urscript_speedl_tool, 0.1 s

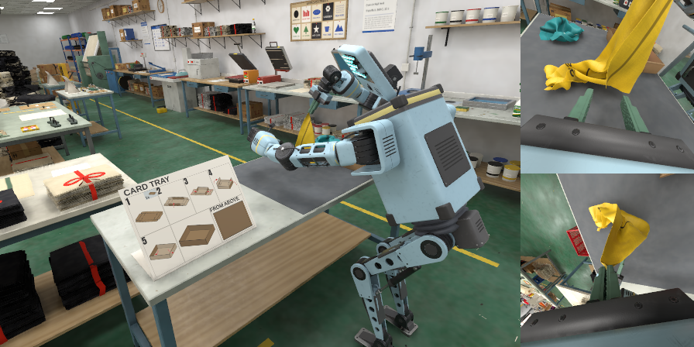R 247 360 1624, -44 88 20, 58 44 -68, 2. L 127 552 1609, 84 46 29, 38 -10 -92, 50. Base. Camera 1474, -2 40 92, 100 5 0

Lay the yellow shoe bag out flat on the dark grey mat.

speedl(in_tool([0.000, 0.000, 0.000, 0.00, 0.00, 0.00]), a=5) # right
rq_move(255) # right
speedl(in_tool([-0.001, -0.002, 0.042, 0.00, 0.00, 0.00]), a=5) # left
rq_move(139) # left
set_base([0.000, 0.000, 0.00])
